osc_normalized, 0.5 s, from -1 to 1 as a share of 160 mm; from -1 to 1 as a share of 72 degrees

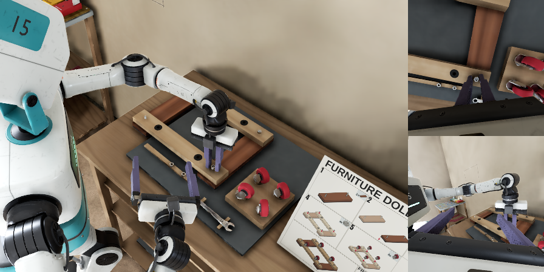R 353 -68 255, 15 99 -7, 94 -16 -29, 128. L 529 35 73, 0 0 -100, 74 -67 0, 21. Base. Camera 247 -741 1076, 21 65 -73, 95 -30 1

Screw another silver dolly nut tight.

[0.000, 0.000, 0.000, 0.000, 0.000, 0.000, -1.00, 0.000, 0.000, 0.000, -0.001, -0.001, 0.331, 0.67, 0.000, 0.000, 0.000]
